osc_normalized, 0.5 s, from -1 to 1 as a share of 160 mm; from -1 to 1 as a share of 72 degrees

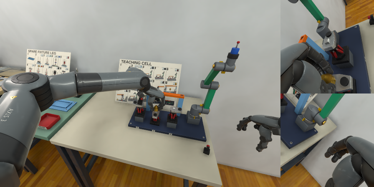R 574 -298 132, 0 1 -100, 96 29 0, 78, tips 17 0 123, 28 94 125, 6 94 124, -13 40 66. L 660 94 119, 1 -2 -100, -52 86 -2, 16, tips 16 -29 123, 25 -62 124, 6 -62 124, -14 -42 57. Base. Head 17 33. Camera 136 25 553, 80 24 -55, 29 -96 0

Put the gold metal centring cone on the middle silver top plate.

[0.000, 0.000, 0.000, 0.000, 0.000, 0.000, -0.63, 0.000, 0.000, 0.000, 0.000, 0.000, 0.000, 0.000, 0.000, 0.000, 0.000, 0.000, 0.000, -0.001, -0.004, -0.031, 0.001, -0.004, 0.199, 0.98, 0.000, 0.000, 0.000, 0.000, 0.000, 0.000, 0.000, 0.000, 0.000, 0.000, 0.000, 0.000, 0.000, 0.000, 0.000, 0.000, 0.000]
